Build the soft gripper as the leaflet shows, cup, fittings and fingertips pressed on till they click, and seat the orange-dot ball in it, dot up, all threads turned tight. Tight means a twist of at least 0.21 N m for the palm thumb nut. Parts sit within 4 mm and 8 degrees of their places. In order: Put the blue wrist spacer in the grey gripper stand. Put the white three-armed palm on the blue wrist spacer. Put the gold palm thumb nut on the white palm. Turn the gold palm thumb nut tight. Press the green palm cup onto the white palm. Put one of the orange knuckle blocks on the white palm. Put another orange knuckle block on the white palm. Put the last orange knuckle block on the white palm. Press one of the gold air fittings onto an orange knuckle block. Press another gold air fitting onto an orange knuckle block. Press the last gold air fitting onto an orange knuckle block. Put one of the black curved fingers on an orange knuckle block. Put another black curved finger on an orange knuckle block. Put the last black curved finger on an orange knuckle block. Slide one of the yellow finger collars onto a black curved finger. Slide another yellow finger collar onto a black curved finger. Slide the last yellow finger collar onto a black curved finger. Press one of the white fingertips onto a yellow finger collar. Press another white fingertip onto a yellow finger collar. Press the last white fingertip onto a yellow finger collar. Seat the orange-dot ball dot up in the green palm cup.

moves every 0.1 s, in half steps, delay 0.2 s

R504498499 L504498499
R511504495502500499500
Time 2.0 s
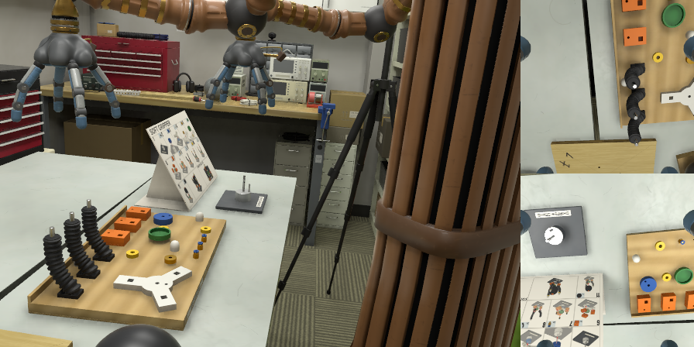C516 R490546599500600500418500443195t500390679i609500679m500609679r391500679e591481623 L392548521500600500582500557195t500610679i610500679m500390679r390500679e491485551

R521512488503498497500
R533522478505498494500
R542528473506498492500
R549536467507496490500
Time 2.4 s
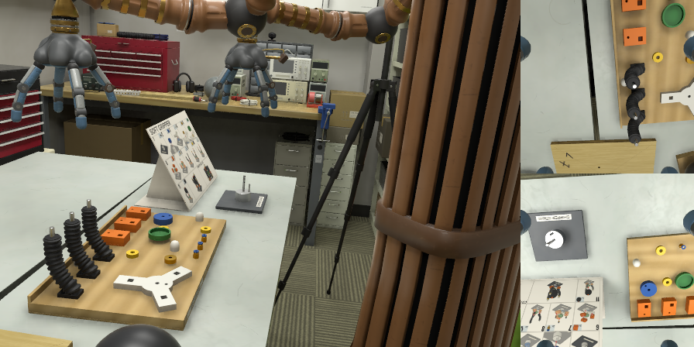C516 R492548597502600502418502443195t500390679i609500679m500609679r391500679e592482623 L392548521500600500582500557195t500610679i610500679m500390679r390500679e491485551

R555544461509496487500
R563552457510496485500
R566560456510496485500e503518480
R566566456512494484500
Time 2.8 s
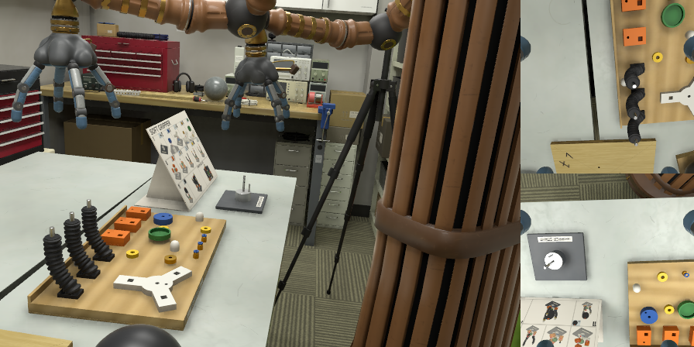C516 R502555591509599507420511441195t500390679i609500679m500609679r391500679e595487619 L392548521500600500582500557195t500610679i610500679m500390679r390500679e491485551

R565568458512494482500
R563572457512496482500
R559574460512496484500
R557574461510494485500
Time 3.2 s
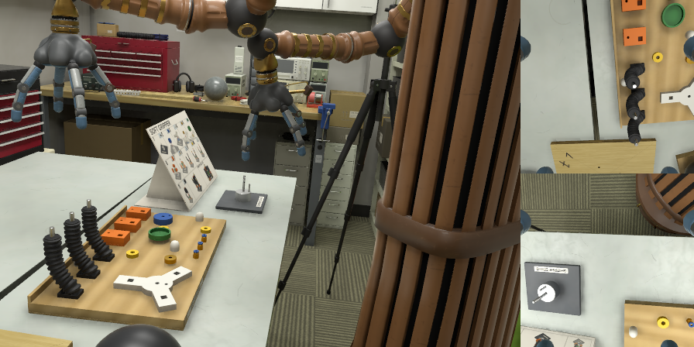C516 R518572581522596517425528440195t500390679i609500679m500609679r391500679e596492614 L392548521500600500582500557195t500610679i610500679m500390679r390500679e491485551

R554574464510496485500
R547572468511496487500e481518464
R540564474509496489500
R533554478507496490500
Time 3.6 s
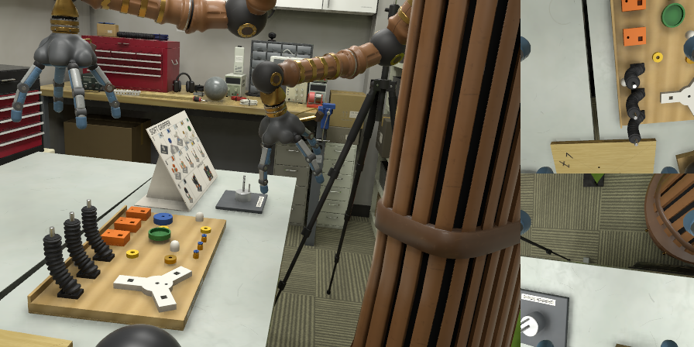C516 R530589573533591526431542440195t500390679i609500679m500609679r391500679e595498606 L392548521500600500582500557195t500610679i610500679m500390679r390500679e491485551

R528546482506496492500
R523536485505498494500
R518526489503500495500
R510514493
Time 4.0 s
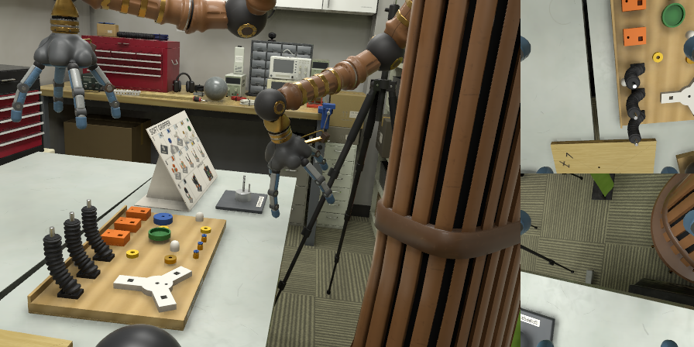C516 R537601569539586532437550441195t500390679i609500679m500609679r391500679e592502598 L392548521500600500582500557195t500610679i610500679m500390679r390500679e491485551

hold
R502500499
hold
hold
hold
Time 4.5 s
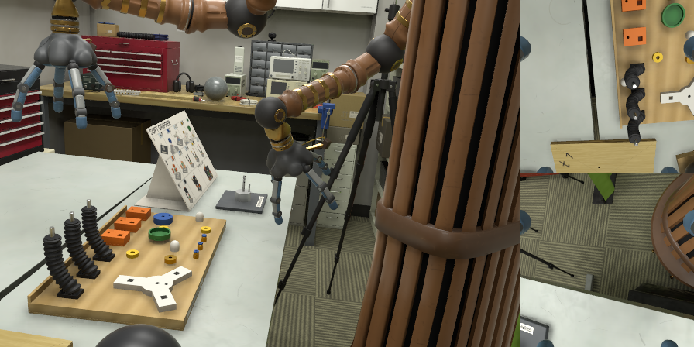C516 R538604567540585533438552442195t500390679i609500679m500609679r391500679e591503595 L392548521500600500582500557195t500610679i610500679m500390679r390500679e491485551

R504498499
R506498498
hold
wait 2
B497496498
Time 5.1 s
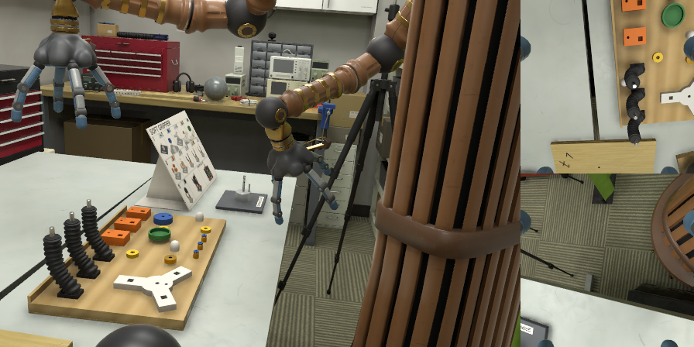C516 R539603567540586533437552442195t500390679i609500679m500609679r391500679e592503596 L392548521500600500582500557195t500610679i610500679m500390679r390500679e491485551

B489486493
B479474487
B471465483
R515496500501498502500 B468462481
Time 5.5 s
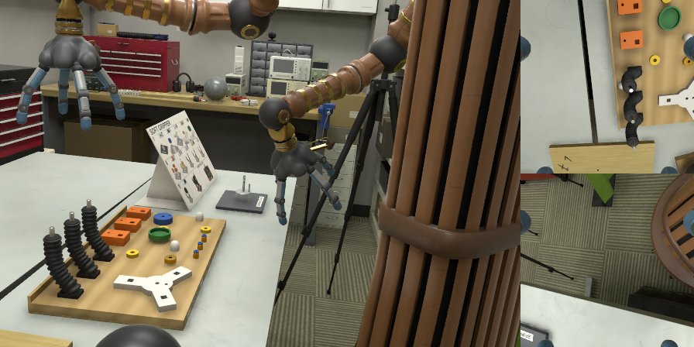C516 R544604568541585532437552443195t500390679i609500679m500609679r391500679e596503595 L396549523501600500583499555195t500610679i610500679m500390679r390500679e495485552

B471465482
B478473486
B489486493
R485502500
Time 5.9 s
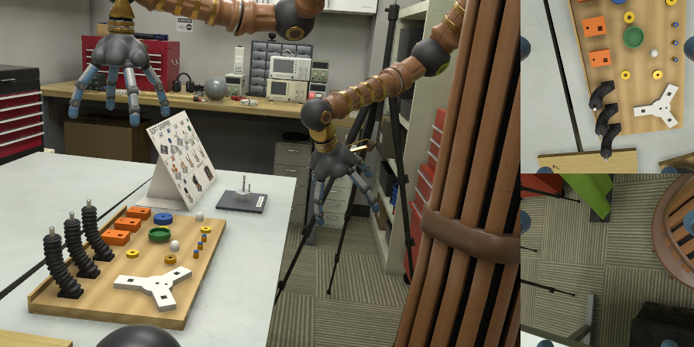C516 R571603568541586530434551446195t500390679i609500679m500609679r391500679e622503593 L422546532499600500586501551195t500610679i610500679m500390679r390500679e519485555

hold
hold
hold
hold
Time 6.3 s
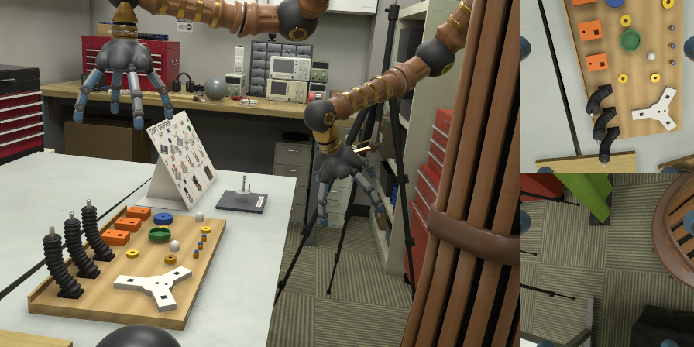C516 R571604569543585530434552446195t500390679i609500679m500609679r391500679e626503592 L421549533501600500586500550195t500610679i610500679m500390679r390500679e523485555

hold
hold
hold
hold
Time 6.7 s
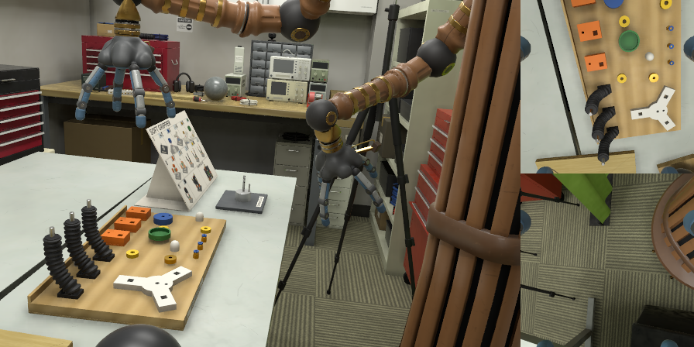C516 R573603568542586530433552446195t500390679i609500679m500609679r391500679e627503593 L423547533500600500587500550195t500610679i610500679m500390679r390500679e524485556

hold
R504500499 L504496499
R506502498
R506504498e498506501 Le497504503
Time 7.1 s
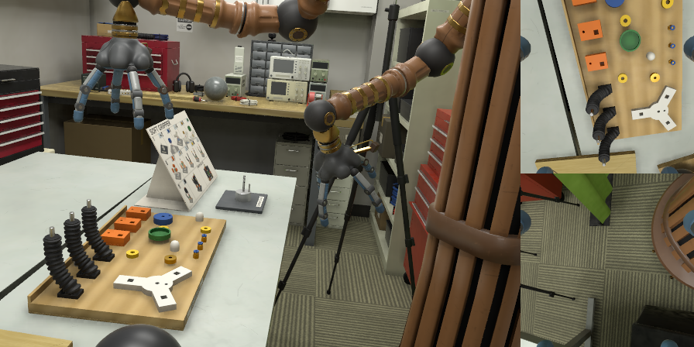C516 R572604568543585530434552446195t500390679i609500679m500609679r391500679e627503592 L421548533500600500586500550195t500610679i610500679m500390679r390500679e524485556

R504508499e498512501
R502512499e496514501 Le495508504
R500516500e496514501 Le495510504
R502520499e498518501 Le495512504
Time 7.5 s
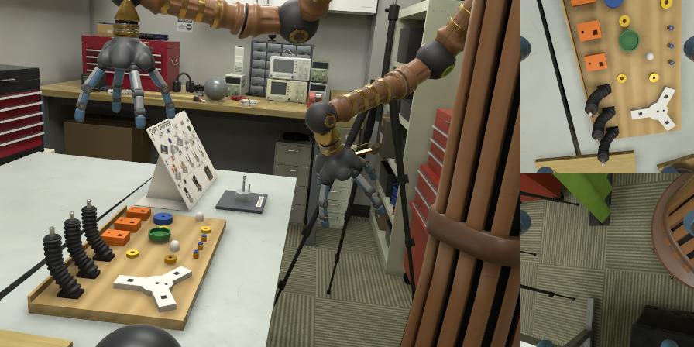C516 R572605568542585530434552446195t500390679i609500679m500609679r391500679e627504592 L422548533500600500587500550195t500610679i610500679m500390679r390500679e524486556

R504522499e498522501 Le493514506
R504524499e498526501 L504494499e494516508
R502526499e498528501 Le491518507
R502528499e498530501 Le491520507
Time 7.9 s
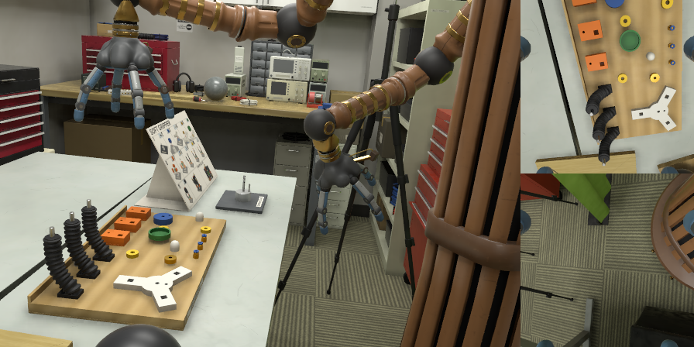C516 R572609568543585530434552446195t500390679i609500679m500609679r391500679e627509592 L422548533500600500586500550195t500610679i610500679m500390679r390500679e523489557

R502532499e498532501 Le492520509
R502536499e498536501 Le490522509
R502536499e498538501 Le490522509
R504538499e498538501 Le490524509
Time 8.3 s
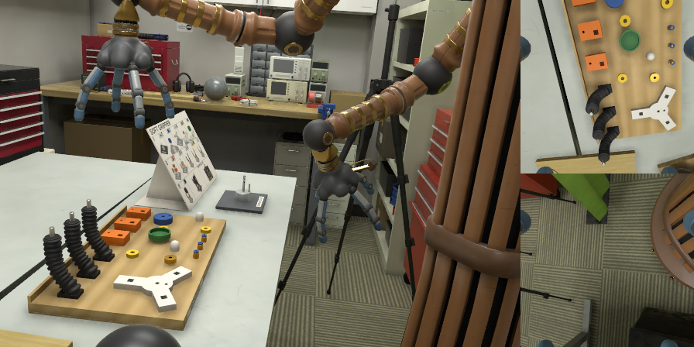C516 R572617568542585530434552446195t500390679i609500679m500609679r391500679e627516592 L422548533500600500587500550195t500610679i610500679m500390679r390500679e522494559

R504540499e498538501 Le490524507
R502540499e498540499 Le490524507
R502542499e498540499 Le488522510
R502544499e498540499 Le488524510
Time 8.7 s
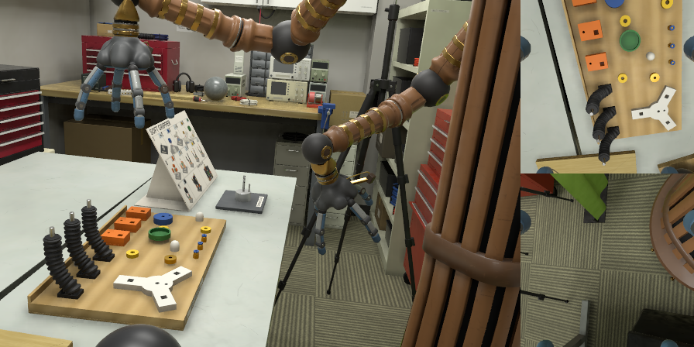C516 R572626568542585530434552446195t500390679i609500679m500609679r391500679e627524592 L422548533500600500587500550195t500610679i610500679m500390679r390500679e520499561

R502544499e498540499 Le488524508
R502544499e498540499 Le488522508
R504544499e498540499 Le488522508
R504540499e498540501 Le488522508
